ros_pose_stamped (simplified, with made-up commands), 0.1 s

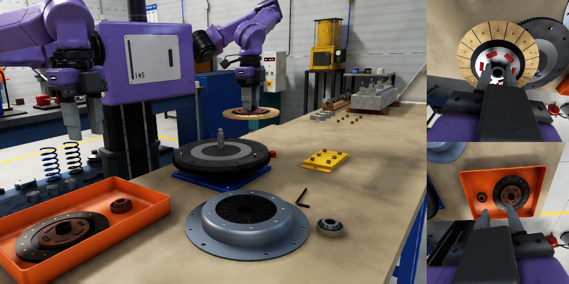R 410 -346 223, 0 0 -100, 27 -96 0, 40. L 374 185 192, 0 0 -100, 13 -99 0, 30. Base. Camera 1026 -559 361, -72 64 -28, 67 74 -5
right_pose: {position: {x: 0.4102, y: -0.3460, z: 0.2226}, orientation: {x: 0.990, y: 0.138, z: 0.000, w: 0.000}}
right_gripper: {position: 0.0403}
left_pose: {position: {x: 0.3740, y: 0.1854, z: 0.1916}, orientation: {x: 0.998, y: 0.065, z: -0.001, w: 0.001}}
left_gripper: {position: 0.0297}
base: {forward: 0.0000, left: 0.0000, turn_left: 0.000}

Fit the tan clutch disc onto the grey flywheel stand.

right_pose: {position: {x: 0.4100, y: -0.3474, z: 0.2222}, orientation: {x: 0.990, y: 0.138, z: 0.000, w: -0.001}}
left_pose: {position: {x: 0.3720, y: 0.1235, z: 0.1925}, orientation: {x: 0.998, y: 0.064, z: 0.001, w: 0.001}}
left_gripper: {position: 0.0000}
base: {forward: -0.0001, left: 0.0000, turn_left: 0.000}
